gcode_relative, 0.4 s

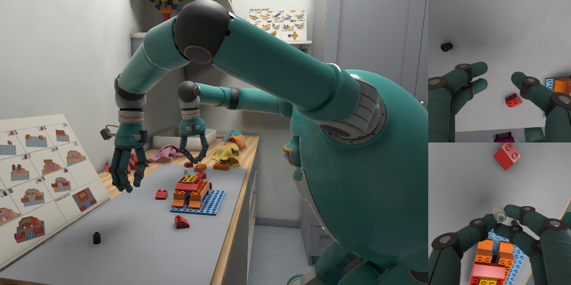R 473 -156 107, -9 -10 -99, -95 -30 12, 1, tips 0 -11 145, 12 13 147, -12 -1 143. L 561 194 117, 1 3 -100, -22 -97 -4, 29, tips 0 23 146, 12 -23 147, -12 -23 147. Base. Camera 259 883 338, 14 -98 -16, -99 -14 1

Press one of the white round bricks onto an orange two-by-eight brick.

T1 G91 G1 X-49.1 Y110.4 Z1.6 A0.2 B0.4 C37.0 S0.0
T2 G91 G1 X33.3 Y82.5 Z-48.7 A1.1 B-0.5 C35.0 S29.4
